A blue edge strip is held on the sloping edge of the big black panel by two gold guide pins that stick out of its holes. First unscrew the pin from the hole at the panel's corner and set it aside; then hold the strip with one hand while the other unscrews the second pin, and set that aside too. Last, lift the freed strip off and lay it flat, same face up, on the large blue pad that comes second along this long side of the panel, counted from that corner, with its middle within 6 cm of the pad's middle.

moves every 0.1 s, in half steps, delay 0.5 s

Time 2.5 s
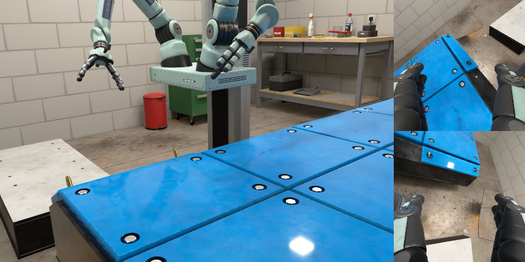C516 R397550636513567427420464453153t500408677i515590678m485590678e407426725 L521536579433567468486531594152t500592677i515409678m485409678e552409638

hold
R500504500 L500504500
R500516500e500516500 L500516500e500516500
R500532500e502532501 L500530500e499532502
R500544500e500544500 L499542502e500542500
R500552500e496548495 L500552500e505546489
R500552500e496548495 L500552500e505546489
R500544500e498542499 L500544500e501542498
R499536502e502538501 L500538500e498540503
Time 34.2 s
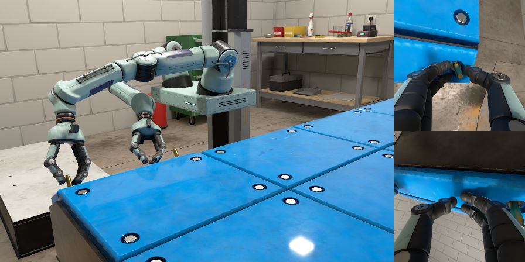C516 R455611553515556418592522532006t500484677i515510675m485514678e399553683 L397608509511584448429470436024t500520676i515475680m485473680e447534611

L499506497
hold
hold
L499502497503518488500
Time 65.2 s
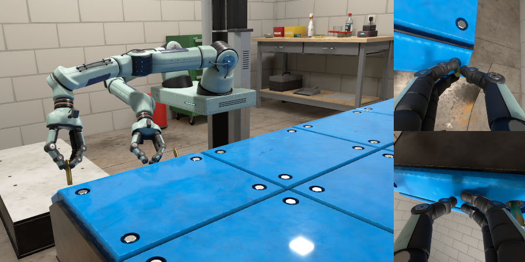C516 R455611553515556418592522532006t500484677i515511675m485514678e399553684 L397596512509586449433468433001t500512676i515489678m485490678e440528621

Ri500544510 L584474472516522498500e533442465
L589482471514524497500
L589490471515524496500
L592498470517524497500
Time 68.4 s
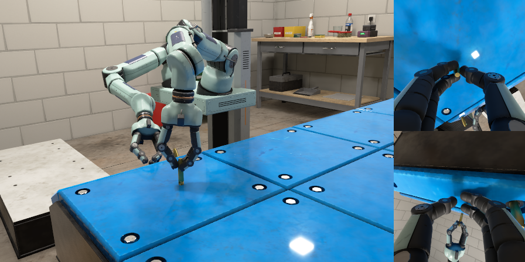C516 R455611553515556418592522532006t500484677i515511675m485514678e399553684 L485590488490599497401489494000t500508674i515491676m485495676e491507577

Li500485504m500484504
Lt500505502i500488503m500487503
Lm500490502
L498508499t500502500i500492502m500490502
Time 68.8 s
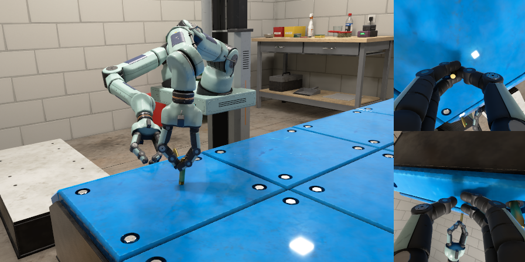C516 R455611553515556418592522532006t500484677i515511675m485514678e399553684 L485590488489599497401489494000t500508673i515493675m485493675e491507577

L498502499t500506500i500490501m500488501
L499492497t500509500i500487501m500486501
L501476498t500511500i500485500m500483500
L501462498t500511500i500485499m500483499
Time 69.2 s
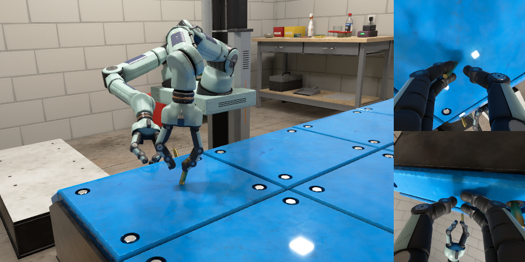C516 R455611553515556418592522532006t500484677i515511675m485514678e399553684 L485590488490599497401489494018t500520677i515479678m485480678e491507577

L499448497t500511500i500486498m500484498
L499442497t500511500i500486498m500485498
L501444498t500511500i500487498m500485498
L499456497t500512500i500488498m500486498
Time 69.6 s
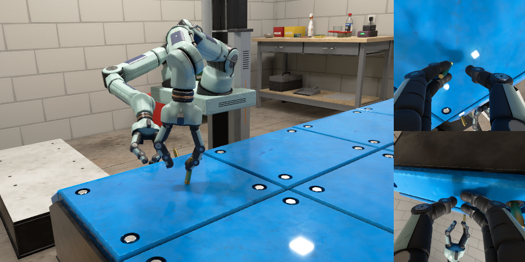C516 R455611553515556418592522532006t500484677i515511675m485514678e399553684 L485588489489599498401489494040t500528677i515465679m485466679e491505578

L499470497t500512499i500488498m500487498
L499484497t500512500i500489499m500487499
L501494498t500511500i500489499m500487499
L501500498t500511500i500489500m500487500
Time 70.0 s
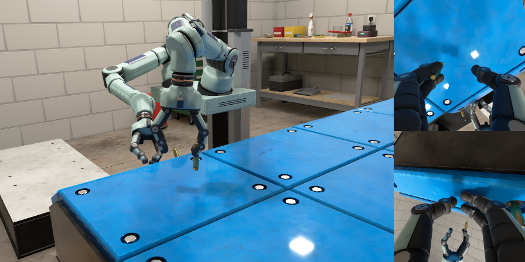C516 R455611553515556418592522532006t500484677i515511675m485514678e399553684 L485576489489599497401489494071t500542677i515448677m485448677e493500579

Lt500511500i500490500m500488500
Lt500509500i500493501m500491500
Li500497501m500495500
Li500501502m500499501
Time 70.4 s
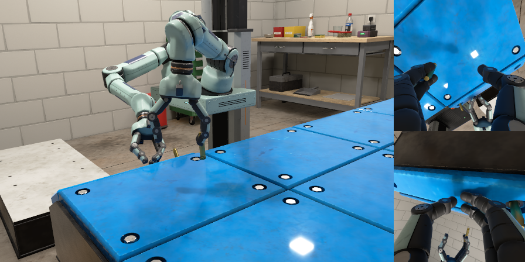C516 R455611553515556418592522532006t500484677i515511675m485514678e399553684 L485571488489599497401489494101t500556677i515433676m485433676e494498579

L498504499i500505502m500503501
L497506501501502498500i500507502m500505501
L496508507502502497500i500508501m500506501
L493512510504502493500i500508501m500505501
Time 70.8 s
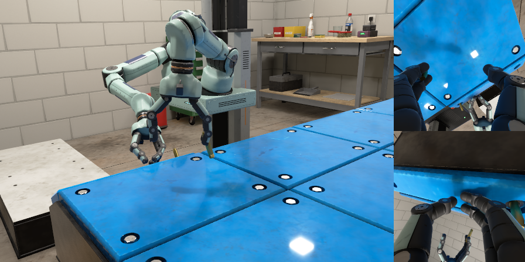C516 R455611553515556418592522532006t500484677i515511675m485514678e399553684 L485570489489599498401489494123t500567677i515422676m485422676e494498579

L491516513506502492500i500507501m500504501
L491520518506502492500i500506500m500503500e488500504
L487522523507504493500m500502500e490494508
L482522527508504488500e487496508
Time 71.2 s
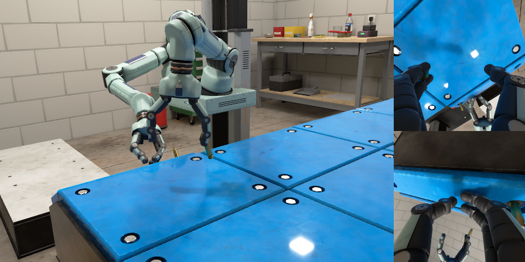C516 R455611553515556418592522532006t500484677i515511675m485514678e399553684 L485571489490599498401490495118t500568677i515427678m485428678e493498579

L480524530509506487500e482502509
L479524534507508486500e476498510
L478526536508508484500m500499499e478496514
L474524538507510483500e477494513
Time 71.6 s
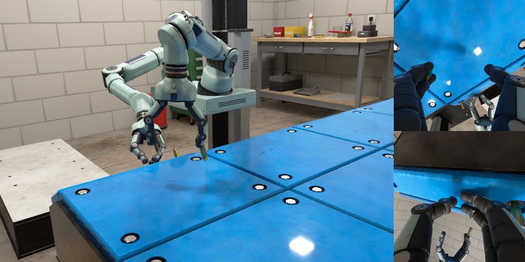C516 R455611553515556418592522532006t500484677i515511675m485514678e399553684 L483574494495600502400495497112t500568677i515434678m485434678e491498580

L473524540508512481500i500500501e474498517
L469522542508514481500m500498500e472500517
L468522541506516480500i500499501m500497500e471498519
L467520543503518481500i500499500e469492520
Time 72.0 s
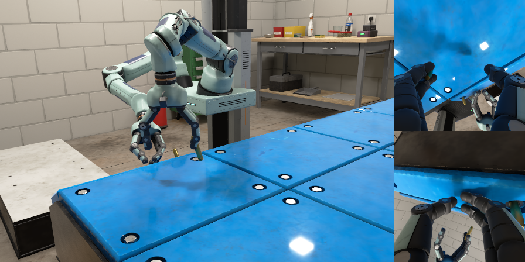C516 R455611553515556418592522532006t500484677i515511675m485514678e399553684 L478579501506600508400505502111t500568677i515435678m485434678e486498582

L462518542503520481500e471494522
L460514541502522479500e471496522
L457512539499522480500e470494523
L457510536498524482500e472494524
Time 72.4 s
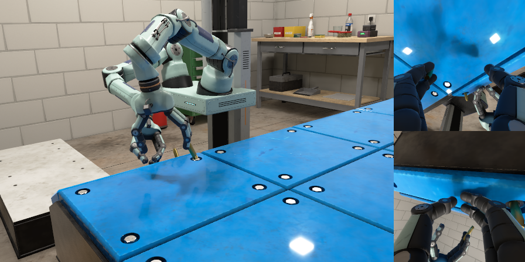C516 R455611553515556418592522532006t500484677i515511675m485514678e399553684 L472584511520597511403519512112t500568677i515434679m485434678e480496586

L453506534498526482500e472496524
L450504531495526482500e473494525
L446500531494526484500i500500499m500498499e475492527
L444498530493528486500e475492527
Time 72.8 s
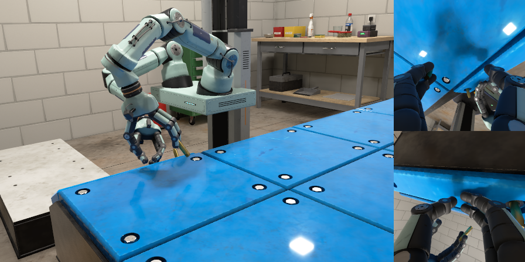C516 R455611553515556418592522532006t500484677i515511675m485514678e399553684 L464586520535593507409532528113t500568677i515433678m485433678e474495591

L443498527491528489500e475490527
L443496524491528492500e478490526
L442492521491526492500e483492525
L441492523490526493500m500498500e484492520
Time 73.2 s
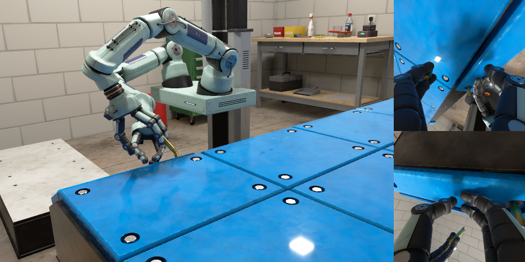C516 R455611553515556418592522532006t500484677i515511675m485514678e399553684 L454586526547588496421544543112t500568677i515433678m485433678e469493596

L442492521490524493500e484494523
L445490521491522496500i500500501e483494522
L449492519492520497500e487494520
L454492518494518498500i500500501m500498500e489494517
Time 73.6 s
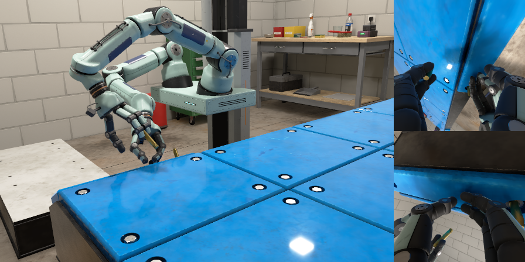C516 R455611553515556418592522532006t500484677i515511675m485514678e399553684 L441585532551584480435553555112t500568677i515433677m485433678e464491602

L461494515493516500500e491492513
L466496511493514500500e494494513
L473496508496510499500m500498500e493498510
L481496507498506499500e496498507
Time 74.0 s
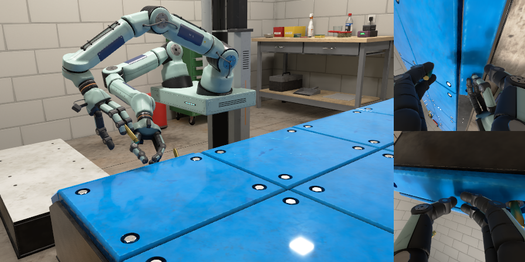C516 R455611553515556418592522532006t500484677i515511675m485514678e399553684 L429582536549580466447559561113t500568677i515433678m485433678e461489606

L491498503498504499500e498498503
L496502499
Ri500545509
hold
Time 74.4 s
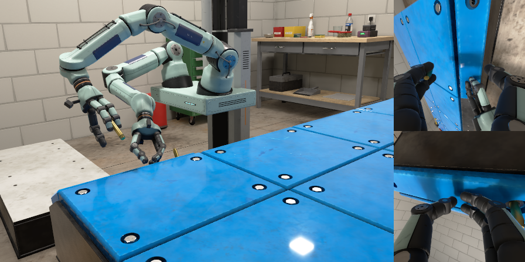C516 R455611553515556418592522532006t500484677i515511675m485514678e399553684 L422581539545578457453562563113t500568677i515433678m485433678e459488609

hold
Lm500499500
Li500500499
L499500497
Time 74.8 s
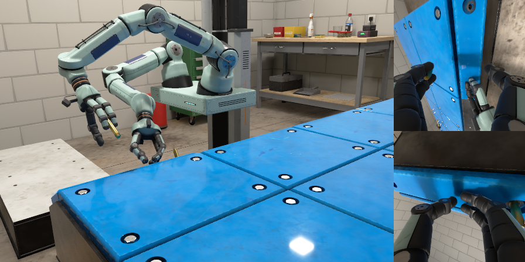C516 R455611553515556418592522532006t500484677i515511675m485514678e399553684 L420580540545578456455562564113t500568677i515433678m485433678e459488609

hold
hold
hold
L506502494502500501500i500499500m500498499
L511502491504500505500
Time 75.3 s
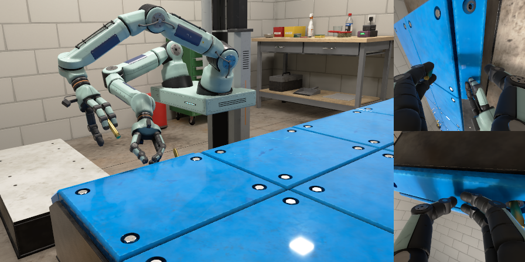C516 R455611553515556418592522532006t500484677i515511675m485514678e399553684 L420580539545578456455562564112t500568677i515433678m485433678e459488609

Ri500544509 L519500486507500507500
L525498481509500508500
L535498473514500512500
L545498465519500515500i500499501
L556496460522500517500
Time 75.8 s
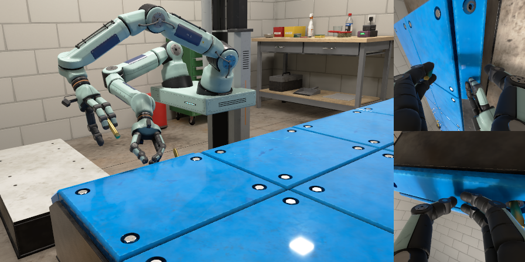C516 R455611553515556418592522532007t500484677i515511675m485514678e399553684 L421580539544578457454561564112t500568677i515433678m485433678e460487608

L558498460523500520500
L558496457523500520500
L559498455523500520500m500499500
L561498456523500520500i500501500
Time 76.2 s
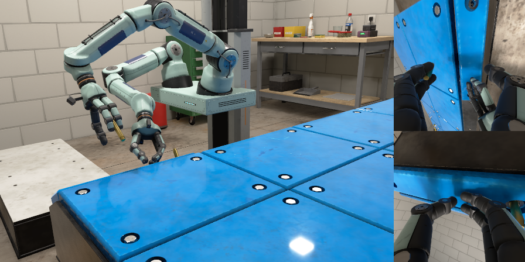C516 R455611553515556418592522532007t500484677i515511675m485514678e399553684 L427580535538585463450552569113t500568677i515433678m485433678e470482602

L562500455524500518500
Ri500544510 L562502455524500518500
L563506453523500520500m500499500
L564506451523500520500
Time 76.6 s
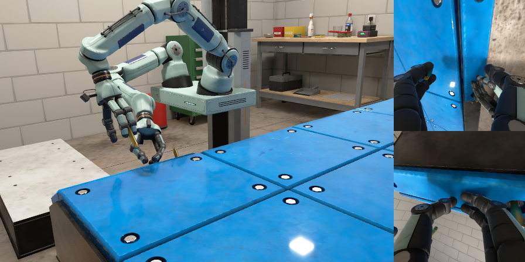C516 R455611553515556418592522532006t500484677i515511675m485514678e399553684 L439579527525594478444533576113t500568677i515432678m485433678e487478593

L565508450523498520500
L562512450522498517500i500501499
L561512452520500516500
L555514457518500517500
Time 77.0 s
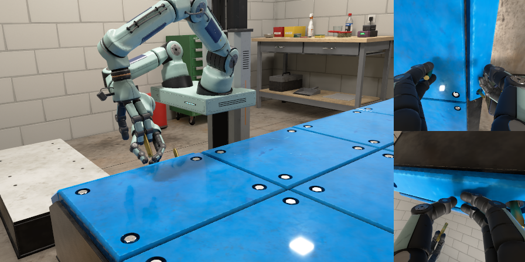C516 R455611553515556418592522532006t500484677i515511675m485514678e399553684 L452579518511599495441511580113t500568677i515433678m485433678e501481584

L547514462517500514500
L536516471512500511500
L523518480508500506500
L516516487505500503500i500500501
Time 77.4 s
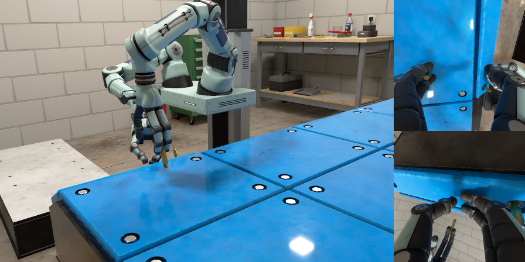C516 R455611553515556418592522532006t500484677i515511675m485514678e399553684 L466580509497599511440489580113t500568677i515433678m485433678e510493576

L506518492
L503514495
L499512497
L499508497i500501500m500501500
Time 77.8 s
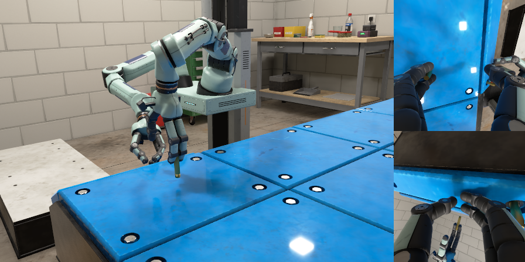C516 R455611553515556418592522532007t500484677i515511675m485514678e399553684 L475582503486597522442474578113t500568677i515433677m485433678e512509570

L499506497
Li500502500
hold
hold
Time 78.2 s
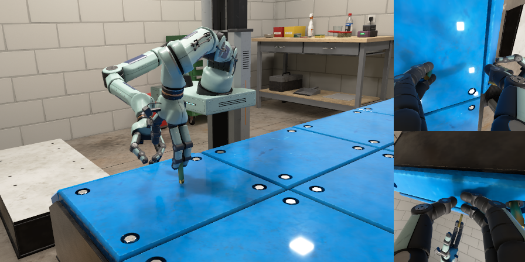C516 R455611553515556418592522532006t500484677i515511675m485514678e399553684 L476585501485596524443472577113t500568677i515432678m485432678e511513570

L499504497
hold
L499508497498500499500
L499510497497500498500m500499500
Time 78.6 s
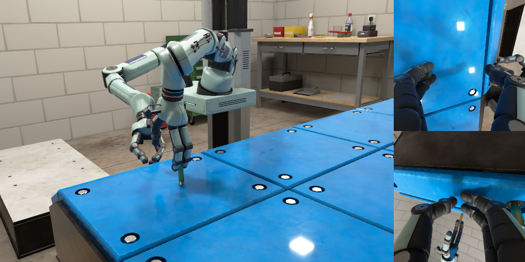C516 R455611553515556418592522532006t500484677i515511675m485514678e399553684 L476586501486596524443472577113t500568677i515433678m485433678e511513570

L501512498495500497500m500499500
L500516500
L498520499497500498500i500499500
L499524497498500496500i500499500
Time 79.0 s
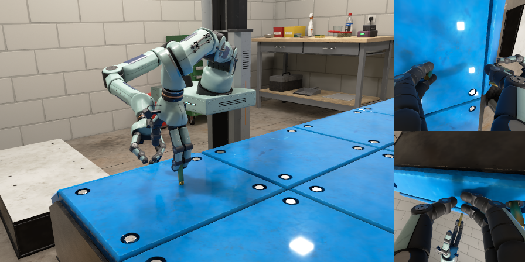C516 R455611553515556418592522532006t500484677i515511675m485514678e399553684 L476586501486596523443473577112t500568677i515433678m485433678e511512570

Ri500543509 L500526500498502496500m500498500
L500528500498502499500m500497500
L501530503500500500500i500498500e513504495
L501532503502500501500e511508495
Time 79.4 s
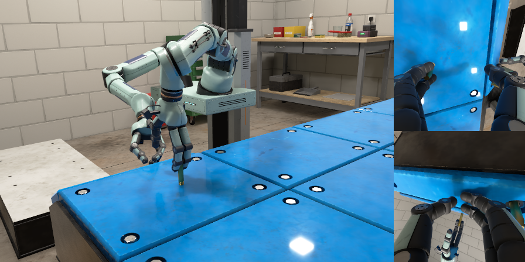C516 R455611553515556418592522532006t500484677i515511675m485514678e399553683 L476587501488597520442477578112t500568677i515434678m485434678e513507571

L502532501503500499500i500498501m500497500e504512498
Ri500543510 L502526501503500499500
L502524501
L502524501503502502500
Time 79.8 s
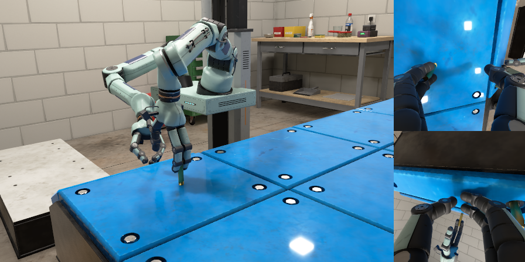C516 R455611553515556418592522532006t500484677i515511675m485514678e399553683 L476589501491599515441483579112t500568677i515434678m485434678e514504571

hold
hold
hold
L502522501m500498501
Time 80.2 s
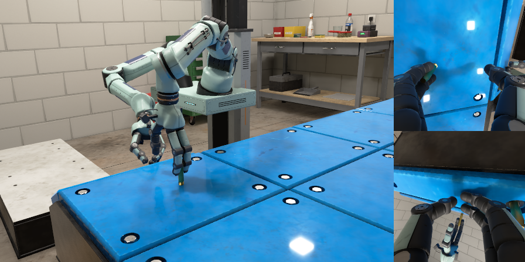C516 R455611553515556418592522532006t500484677i515511675m485514678e399553683 L476591501494599512440486579113t500568677i515433678m485433678e514503572

L502524501
L502528501
L502532501506500502500
L502538501
L502540504506502502500m500497501
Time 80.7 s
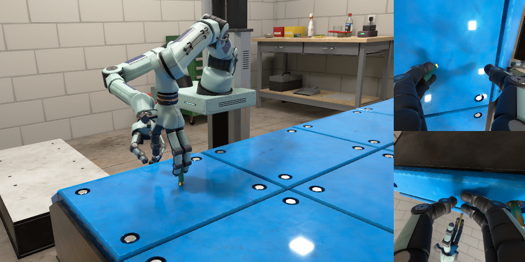C516 R455611553515556418592522532006t500484677i515511675m485514678e399553683 L476591501494599511441488580113t500568677i515432678m485433678e514502572

L502536504503502502500
L502520501i500501500m500499500
L503518499i500502500
L501518498
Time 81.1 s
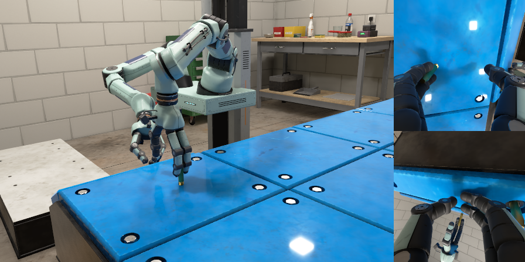C516 R455611553515555418592522532006t500484677i515511675m485514678e399553683 L476593500495599510440489579113t500568677i515432678m485433678e514503572

L502518501i500502500m500499500
Li500502500
hold
hold
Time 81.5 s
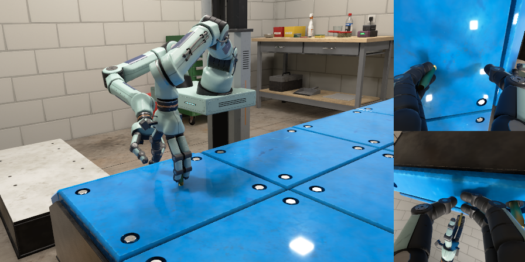C516 R455611553515556418592522532006t500484677i515511675m485514678e399553684 L477596500495599510441490580114t500568677i515432678m485432679e514503572

L502518501i500502501
Lm500499499
L503520499
L503522499i500502501
L504524498i500502501
L504526498
L504526498i500502501
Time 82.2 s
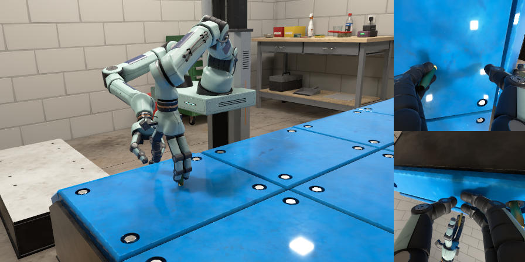C516 R455611553515556418592522532006t500484677i515511675m485514678e399553683 L477597500495599509441490580113t500568677i515432677m485433678e514503572

L504520498
L502512497m500500501
L501512498
Li500499500
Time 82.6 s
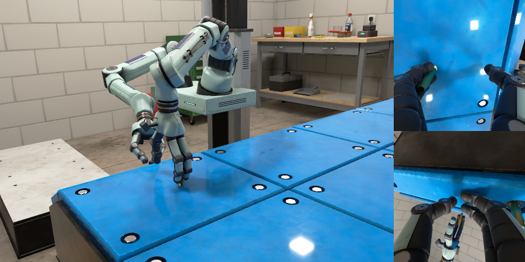C516 R455611553515556418592522532006t500484677i515511675m485514678e399553684 L477598500495599509441490580112t500568677i515433678m485434677e514505571

Lm500501500
Li500498500
Lm500501500
Li500497500m500501500
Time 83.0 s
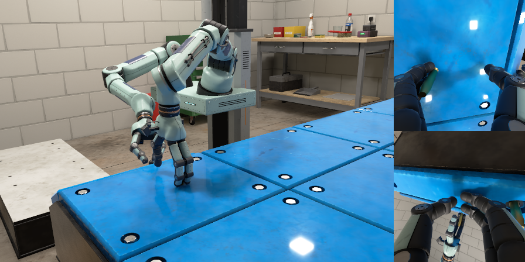C516 R455611553515556418592522532006t500484677i515511675m485514678e399553684 L477600499495599510441489580113t500568677i515435678m485431678e514507571

hold
L501510498i500497500
hold
L504508498i500497501
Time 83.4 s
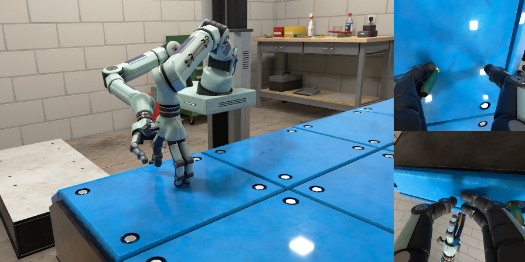C516 R455611553515556418592522532006t500484677i515511675m485514678e399553684 L477600499495599510441489580112t500568677i515435678m485432678e514506571

L506506494i500496501
L508504491503500499500
L507500490i500498500
L508496488
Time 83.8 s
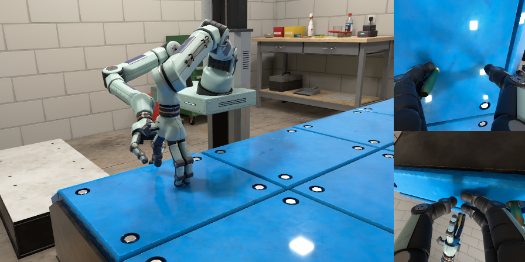C516 R455611553515556418592522532006t500484677i515511675m485514678e399553684 L477600499495599510441489580112t500568677i515434678m485433678e514507571

L509490487i500501500
L509490487i500502500
L508490488
L507494490
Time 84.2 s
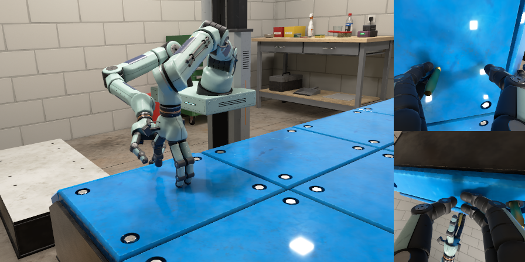C516 R455611553515556418592522532006t500484677i515511675m485514678e399553684 L479600498495599510441489580114t500568677i515431679m485433678e514508570

L504496491
hold
hold
hold
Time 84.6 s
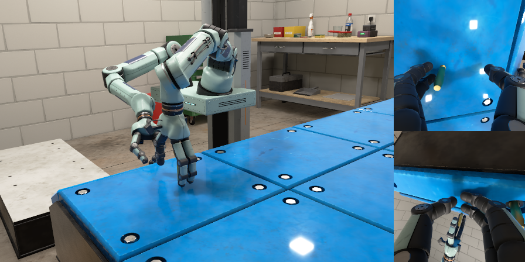C516 R455611553515556418592522532006t500484677i515511675m485514678e399553684 L480597496495599511441488580114t500568677i515431679m485433678e513511570

hold
hold
hold
hold
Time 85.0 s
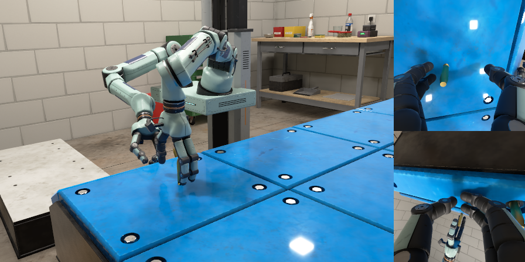C516 R455611553515556418592522532006t500484677i515511675m485514678e399553684 L481596495495599511441488580113t500568677i515432679m485433678e513512570

L500498500498500499500
L501490498497500498500
L499474497495500497500
L499462497492500494500
L499446497488500489500
L498438499486500488500
L487442508485500487500
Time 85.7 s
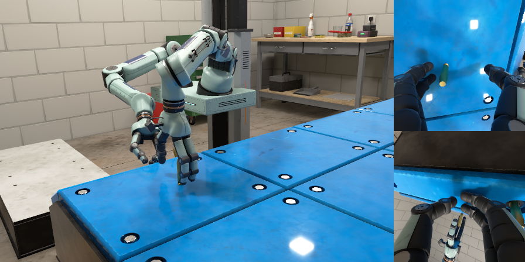C516 R455611553515556418592522532006t500484677i515511675m485514678e399553684 L481595495495599510441489580113t500568677i515432679m485433678e513509570

L476452518483500486500
L454466532481500485500
L439480544481500482500
L423494557482498481500e449456540
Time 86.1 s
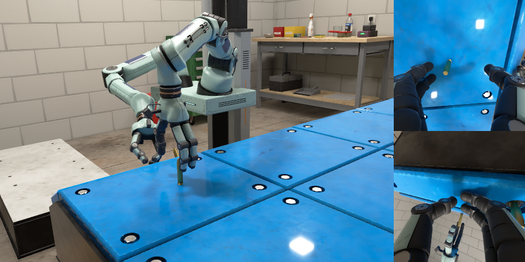C516 R455611553515556418592522532006t500484677i515511675m485514678e399553684 L481583495502600501441500580113t500568677i515432679m485433678e513497574

L413504565482498481500e439468541
L408508568480500479500e426478542
L408510568480500479500
L415518566481500482500
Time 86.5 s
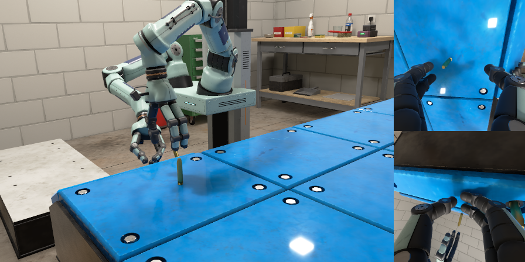C516 R455611553515556418592522532006t500484677i515511675m485514678e399553684 L473575501513598487441518579113t500568677i515432679m485433678e507481582

L423526564482500483500
L435534560486500486500
L446546555489498488500
L461558551489498491500
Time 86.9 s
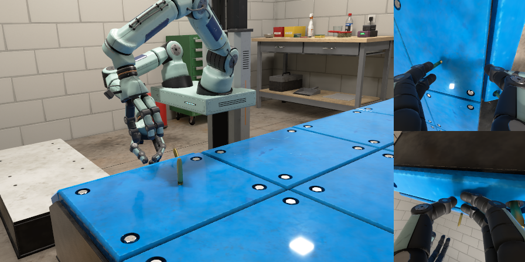C516 R455611553515556418592522532006t500484677i515511675m485514678e399553684 L454575515527592473445538575113t500568677i515432679m485433678e492476591

L469568549491500492500
L474570545493500493500
L478570540493500493500
L485568533494500494500e463542509
